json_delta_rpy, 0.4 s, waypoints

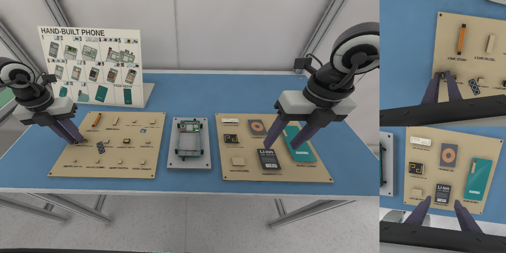R 400 -248 99, 0 1 -100, 1 -100 -1, 66. L 453 423 13, 0 0 -100, 28 -96 0, 19. Base. Head 2 50. Camera 147 3 459, 65 2 -76, 3 -100 0

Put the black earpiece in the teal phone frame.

{"right": {"position": {"x": 0.1, "y": -0.2, "z": 0.2}}, "left": {"position": {"x": 0.0, "y": 0.0, "z": 0.1}, "grip": 0.05}}
